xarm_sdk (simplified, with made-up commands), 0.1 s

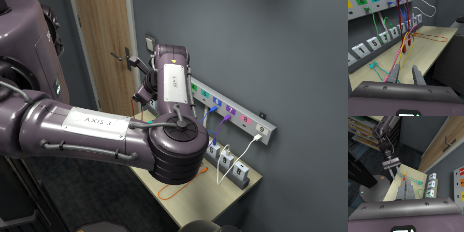R 337 120 308, -36 59 -72, 65 72 26, 2. L 249 190 73, 86 -27 -43, -40 -87 -27, 34. Base. Camera 280 -587 796, 20 75 -63, 97 -26 0
right.set_servo_cartesian([336.8, 119.7, 307.7, 160.0, -39.7, 151.1])
right.set_gripper_position(17)
left.set_servo_cartesian([248.9, 189.7, 72.6, -148.3, -59.5, -52.8])
left.set_gripper_position(264)
base.move(0.0, 0.0, 0.0)

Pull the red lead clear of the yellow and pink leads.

right.set_servo_cartesian([336.8, 119.6, 307.8, 160.0, -39.7, 151.1])
right.set_gripper_position(0)
left.set_servo_cartesian([272.4, 204.4, 83.1, -138.1, -52.5, -64.8])
left.set_gripper_position(265)
